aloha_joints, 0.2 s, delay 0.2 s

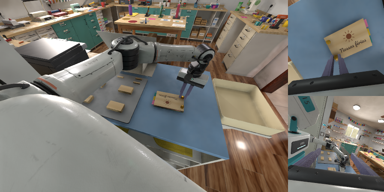R joints 56 52 -6 89 -41 90 -48, 424 -227 451, 2 100 -7, 99 0 16, 128. L joints 88 8 -95 57 -89 84 -130, 572 53 36, 0 0 -100, -2 100 0, 17. Torso joints 371. Base. Head 34 50. Camera 134 43 476, 54 36 -76, 55 -83 0
[1.535, 0.141, -1.659, 0.988, -1.547, 1.470, -2.275, 0.13, 0.978, 0.908, -0.106, 1.552, -0.716, 1.564, -0.842, 1.00, 0.371, 0.000, 0.000, 0.000, 0.587, 0.868]

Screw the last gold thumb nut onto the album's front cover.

[1.528, 0.138, -1.656, 0.980, -1.552, 1.471, -2.911, 0.07, 0.980, 0.907, -0.108, 1.550, -0.717, 1.564, -0.843, 1.00, 0.371, 0.000, 0.000, 0.000, 0.587, 0.867]
